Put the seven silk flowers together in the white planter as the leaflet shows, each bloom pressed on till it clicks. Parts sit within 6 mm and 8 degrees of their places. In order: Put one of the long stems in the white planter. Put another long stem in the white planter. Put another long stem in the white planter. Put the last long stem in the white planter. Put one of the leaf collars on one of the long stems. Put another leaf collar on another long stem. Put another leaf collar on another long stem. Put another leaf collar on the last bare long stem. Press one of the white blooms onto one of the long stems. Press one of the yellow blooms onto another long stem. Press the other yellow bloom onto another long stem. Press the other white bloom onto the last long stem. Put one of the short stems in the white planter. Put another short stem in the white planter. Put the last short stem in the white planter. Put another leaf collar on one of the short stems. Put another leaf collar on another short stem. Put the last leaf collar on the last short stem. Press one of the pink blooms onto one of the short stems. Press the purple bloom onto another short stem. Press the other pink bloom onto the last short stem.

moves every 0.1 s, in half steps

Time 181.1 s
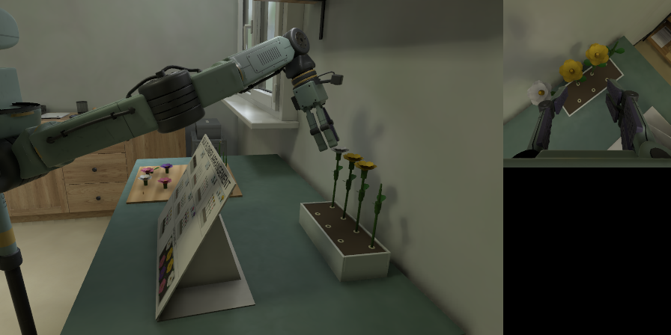C518 R548552450543588479456501410065e464524398

R417502575499490502500
R416502579499488502500
R418502577501486503500
R418502577501486503500
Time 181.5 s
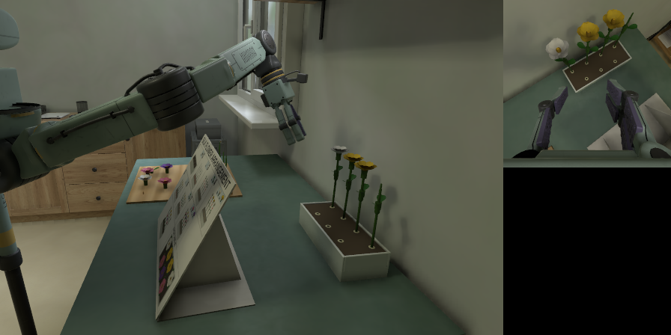C518 R532552464544588483463500407065e464523398

R416502579499484502500
R416500577499484502500
R419500576501482503500
R418500577502482501500
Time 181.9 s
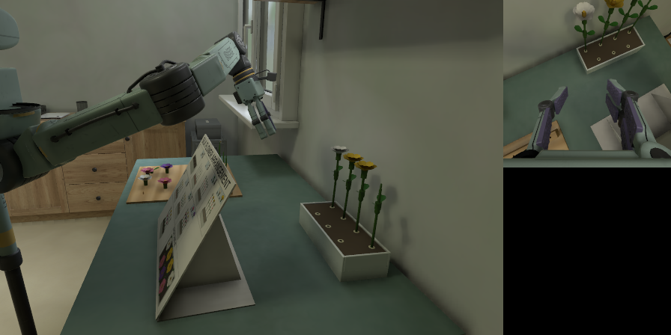C518 R511552483546588489477500403065e464522403

R418502577500482500500
R418502577499480502500e501502547
R417502575499480502500
R413502574499480502500
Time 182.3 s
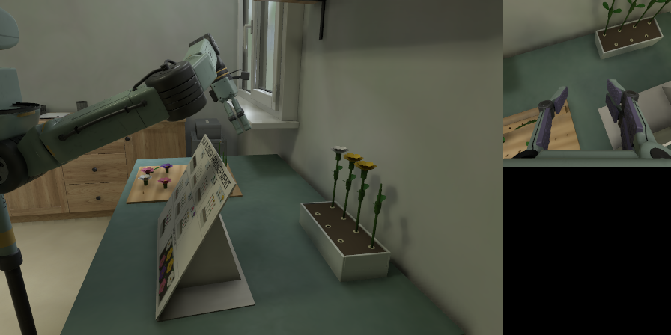C518 R492552499547588495491500400065e463521413

R412508565500480500500
R411520556502480501500
R409536549501480503500
R413548544499482502500
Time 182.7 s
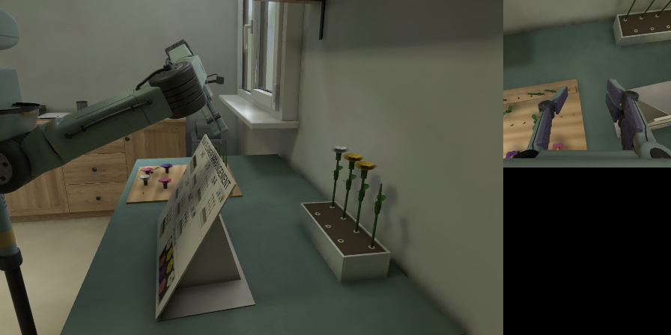C518 R473558511547588503506500400065e462521421

R411556543500482500500
R412554539500482500500
R410554541499484502500e498526548
R410554541501484503500
